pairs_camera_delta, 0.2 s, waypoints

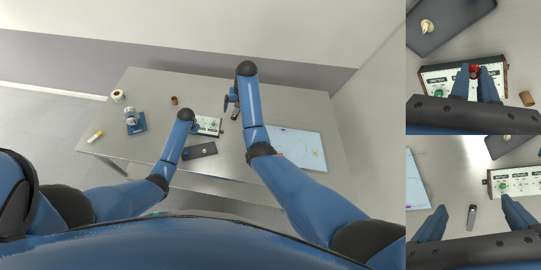R 162 -123 802, 0 51 86, -99 -9 5, 94. L -63 -19 927, 5 28 96, -87 -46 18, 19. Camera 891, 0 -52 -86

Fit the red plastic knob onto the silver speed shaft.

R: position x=+0 y=+0 z=+0 | L: position x=-9 y=-41 z=+11 rotation rx=+7.5 ry=+3.4 rz=+9.6 grip=-18
